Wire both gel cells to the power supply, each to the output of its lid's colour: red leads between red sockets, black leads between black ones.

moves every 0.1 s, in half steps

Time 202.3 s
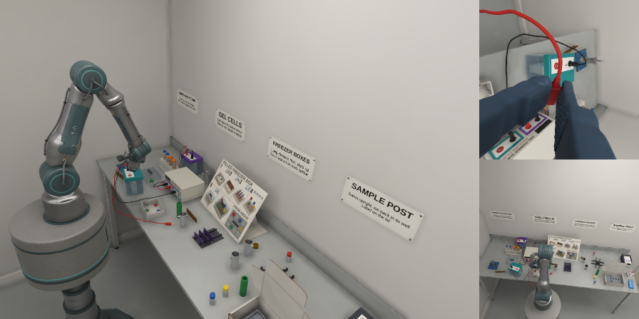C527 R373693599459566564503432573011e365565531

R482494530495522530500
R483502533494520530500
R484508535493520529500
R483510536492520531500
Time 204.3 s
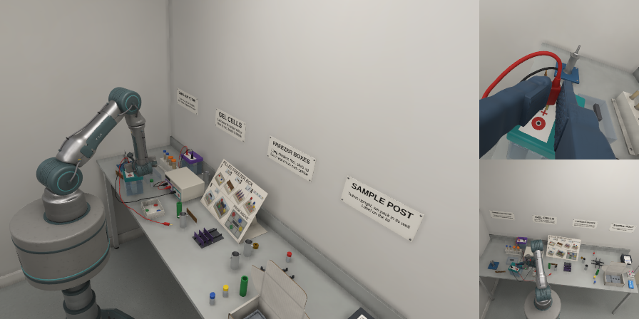C527 R357716639447535577582496558011e381598574

R498522496
R500510497
hold
R500498497500502500500
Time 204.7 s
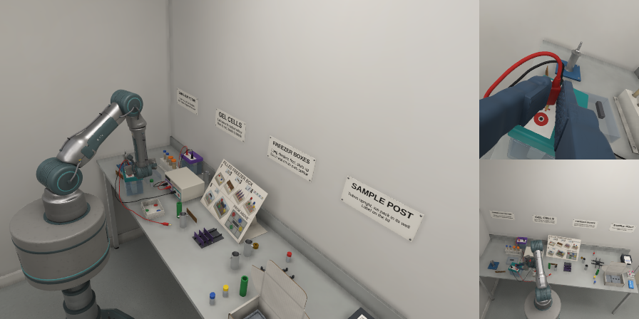C527 R357718639447535577582496557011e382601576

hold
hold
hold
R498504496
R497512497
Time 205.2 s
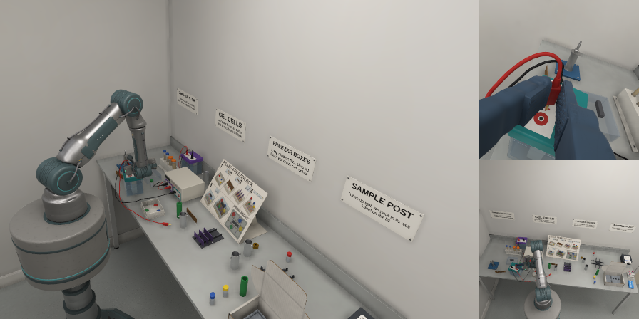C527 R357719639448535578582496557011e382602576

R499520499
R499522499
R498520496
R498516496499500499500
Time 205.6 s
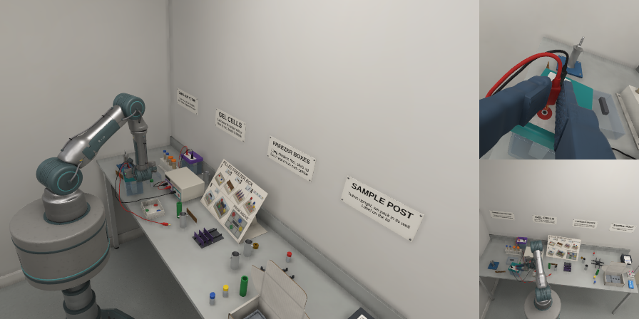C527 R357724639448535578582496557011e384606579

R498518496
R500520497
R500524497
R500526497
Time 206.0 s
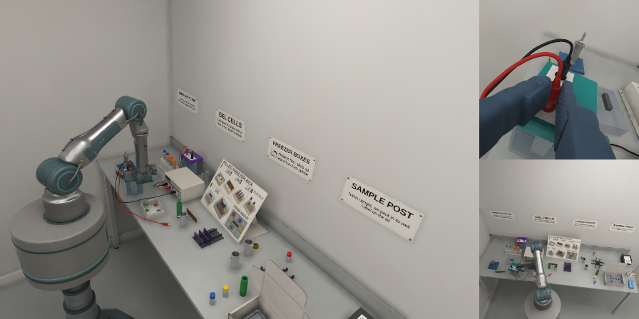C527 R357728639448535578582496557011e385610581

R497522497
R497520497
hold
hold
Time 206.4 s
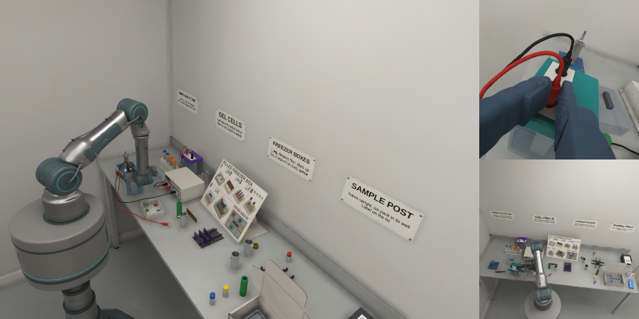C527 R357729639448534578582496557011e386613581

R496508496
R496502496497500497510
R496500496499500499508
hold
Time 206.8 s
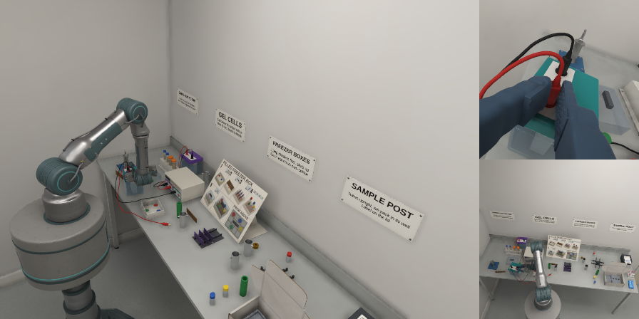C527 R357729639448535578582496557013e386612581

hold
hold
R496498496
R498498496
R501496493
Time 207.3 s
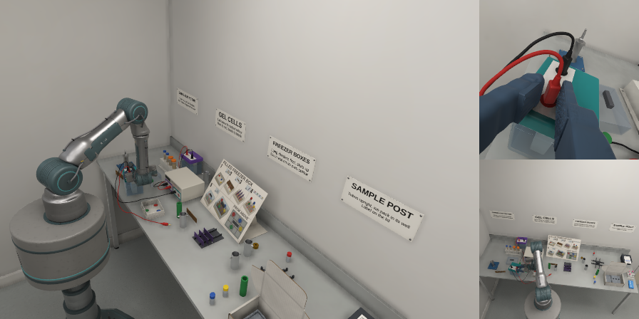C527 R358730639448535578582496557019e386612581

R508492486
R517482473
R526472464
R530462459
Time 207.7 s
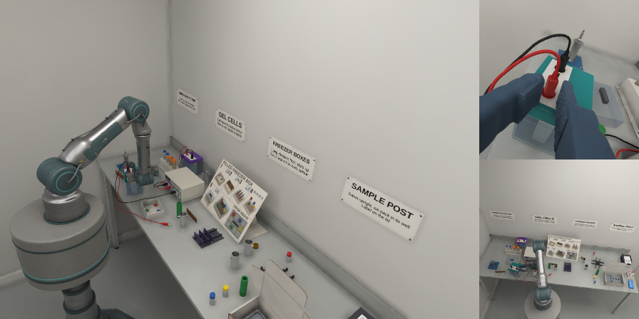C527 R362726634448535578582496557019e389609577

R527458459
R520464467
R512476476
R504488487
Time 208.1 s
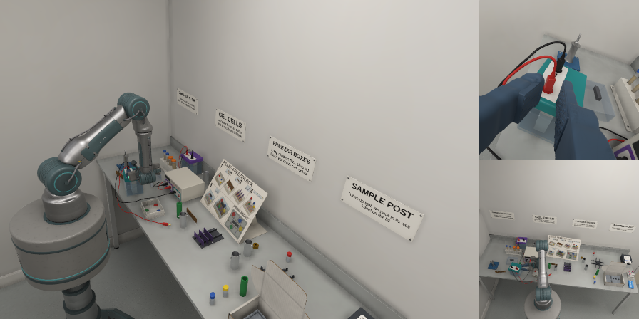C527 R365720628448535578582496557019e391602569

hold
hold
R504492493497498497500
R511484483496496493500
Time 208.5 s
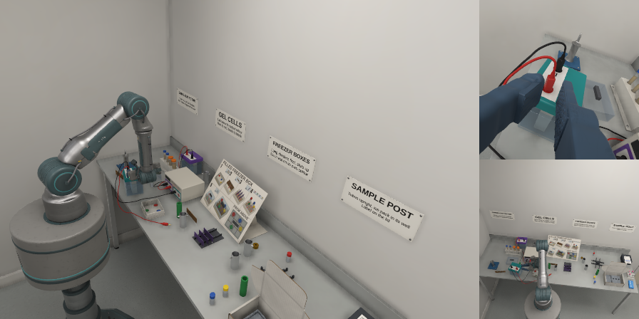C527 R366719627448536577582496557019e391601568

R519474471494496486500
R525466460491496480500
R531460448488496476500
R538460440485496471500
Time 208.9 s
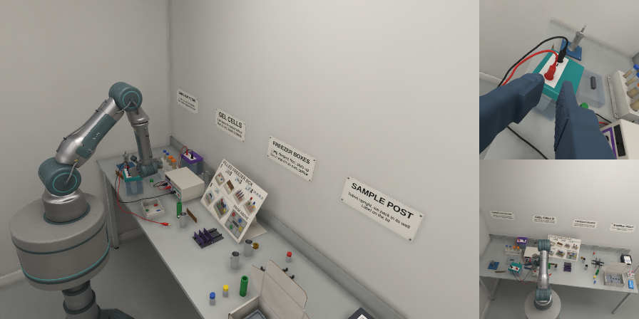C527 R372712618452550572579487561019e388589558

R541468437483496467500
R541478435483496468503
R538488434480498470500
R540496435478500469504
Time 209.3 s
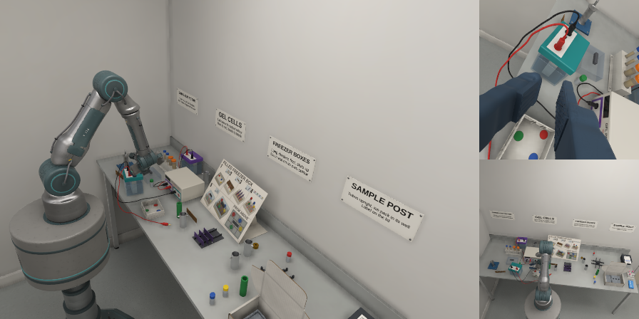C527 R381708604465569564573478564023e379575543

R540500432476500470500
R539500431476500470500
R539502431476502470500
R538502433479504471503
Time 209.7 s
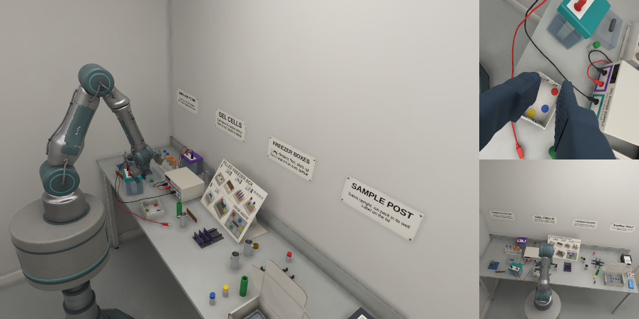C527 R390708590482584552568473568025e370568534

R535500443481504474500
R529498452483502477500
R521498465486502485500
R513500478491502492500
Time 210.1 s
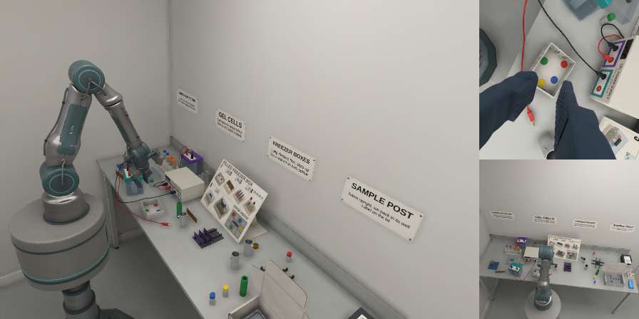C527 R396708581495590543566471569026e365565529

R506500488496500495500
hold
hold
hold
R497498500
